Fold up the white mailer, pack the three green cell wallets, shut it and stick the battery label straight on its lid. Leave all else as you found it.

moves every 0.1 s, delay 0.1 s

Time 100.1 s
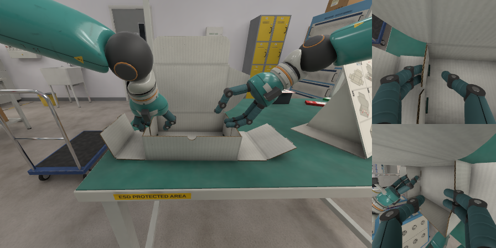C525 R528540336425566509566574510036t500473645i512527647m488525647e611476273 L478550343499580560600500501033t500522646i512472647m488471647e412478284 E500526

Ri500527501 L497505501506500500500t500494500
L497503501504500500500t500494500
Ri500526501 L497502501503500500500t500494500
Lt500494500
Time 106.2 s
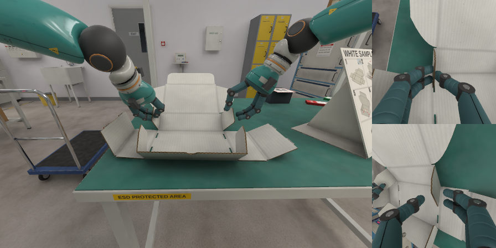C526 R540542351450585515587549508036t500473645i512526647m488526647e602467279 L473544352514577562599489492000t500507644i512493646m488493646e404474280 E500526

hold
hold
R489500500
R477501500
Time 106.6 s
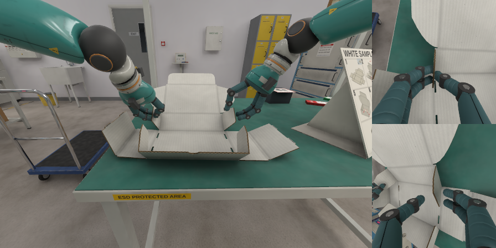C526 R539542351450585515587549508036t500473645i512526647m488526647e601467279 L473544352514577562599489492000t500507644i512493646m488493646e404474280 E500526

R469501500
R468500501
R470500501
R477500500
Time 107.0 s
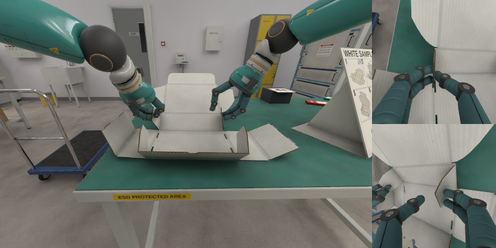C526 R525542351450585515587549508036t500473645i512526647m488526647e594467283 L473544352514577562599489492000t500507644i512493646m488493646e404474280 E500526

R494495500
R509489499500500499500
R513480493500501496500e509477494
R508475487500501492500e506467494
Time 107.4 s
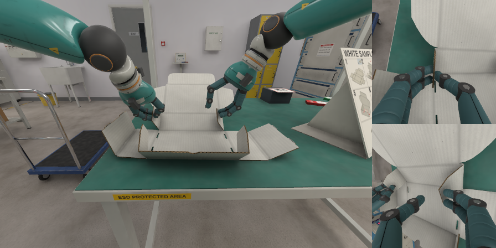C526 R526538350453587515588547507036t500473645i512526647m488526647e595463282 L473544352514577562599489492000t500507644i512493646m488493646e404474280 E500526

R501475486500501491500e500467496
R497483487500502491500
R497489493
R499496497
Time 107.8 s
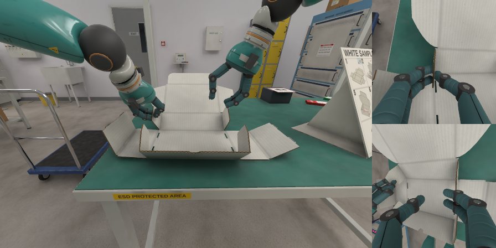C526 R526529345463591517593537506036t500473645i512526647m488526647e594451281 L473543352514577562599489492000t500507644i512493646m488493646e404474280 E500526

hold
hold
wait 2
R499500500
hold
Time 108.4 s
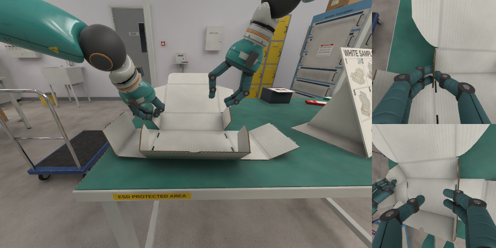C526 R526529345463591517593537506036t500473645i512526647m488526647e594451281 L473543352514577562599489492000t500507644i512493646m488493646e404474280 E500526

R499500500
hold
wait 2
R493503493497501494500t500491500i500508500m500508500
R486508484494502488500t500483500i500517500m500516500
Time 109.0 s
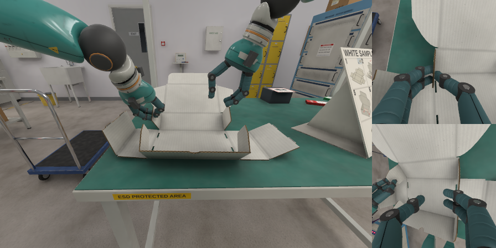C526 R525530344466593516594534505038t500472645i512527647m488527647e592450282 L473543352514577562599489492000t500507644i512493646m488493646e404474280 E500526

R479513477492502483500t500479500i500521500m500521500
R475519473491503480500
R471527477492503480500
R471534484493502483500
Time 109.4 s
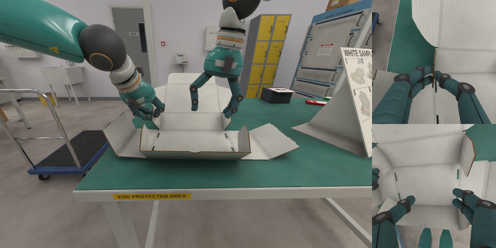C526 R515538334492600505600508498078t500452646i512547647m488547647e573448287 L473543352514577562599489492000t500507644i512493646m488493646e404474281 E500526

R476536491495501488500
R484535495497500493500
R492531498499500496500
R498527500
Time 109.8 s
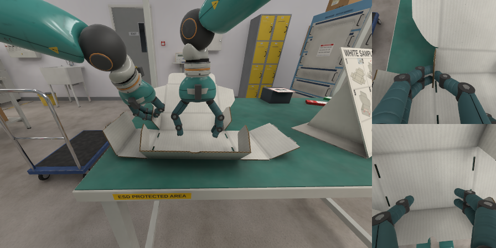C526 R508553331505600500600495497080t500451645i512548647m488548647e557458290 L473543352514577562599489492000t500507644i512493646m488493646e404474280 E500526

R500520500
R500514500 Lt500478487i500519490m500520489
R500506500
hold
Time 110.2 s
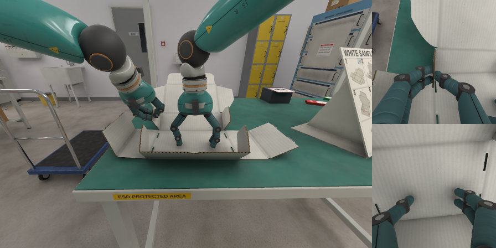C526 R508558331505600500600495498079t500451645i512548647m488548647e556462290 L472544352514577562599489492000t500507644i512493646m488493646e404474281 E500526

R501504500
hold
hold
R501507500
R501509500
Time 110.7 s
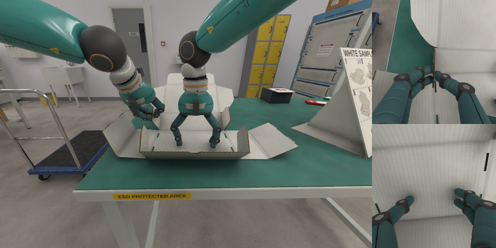C526 R508558331504600500600496498079t500452645i512548647m488548647e557462290 L473544352514577562599489492000t500507644i512493646m488493646e404474281 E500526

R501512500
R501514500t500498501
R502515499
R503516499
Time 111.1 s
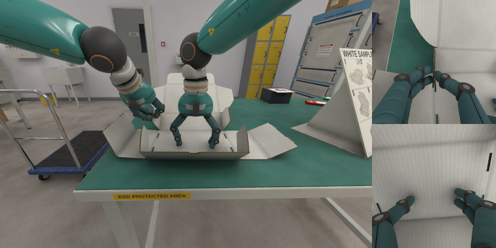C525 R507559331502600501600498498078t500453645i512548647m488549647e557463291 L473544352514577562599489492000t500507644i512493646m488493646e404474281 E500526

Rt500496502
Rt500495502
hold
Rt500494502m500499500
L500499501t500475484i500522488m500523487
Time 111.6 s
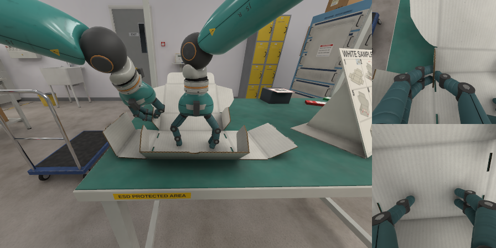C525 R508559331501600501600499498078t500453645i512548647m488548646e558463291 L473544352514577562599489492000t500507644i512493646m488493646e404474281 E500526

R502517499 L503501499499500500500t500473483i500524487m500525486
Rt500493501 L504503496498501500500t500472482
L503506490494501500500m500525485
L501510485490501500500
